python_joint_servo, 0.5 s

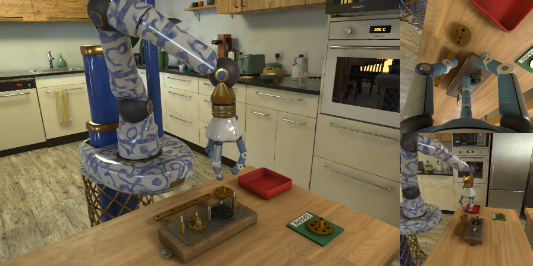R joints 53 30 72 118 -35 57 40, 438 37 954, 0 0 -100, 100 -5 0, 40, tips 0 -28 146, 24 14 147, -24 14 146. Torso joints 509. Base. Camera 932 -462 1288, -72 62 -31, 65 76 -2
arm.servo_j([0.920, 0.530, 1.259, 2.057, -0.607, 1.000, 0.703])
arm.gripper.move(0.040)
arm.move_thumb(0.000, -0.028, 0.146)
arm.move_index(0.024, 0.014, 0.147)
arm.move_middle(-0.024, 0.014, 0.146)
torso.move(0.509)
base.move(0.000, 0.000, 0.000)

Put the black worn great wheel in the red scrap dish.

arm.servo_j([0.904, 0.674, 1.153, 1.842, -0.696, 1.101, 0.562])
arm.move_index(0.025, 0.014, 0.147)
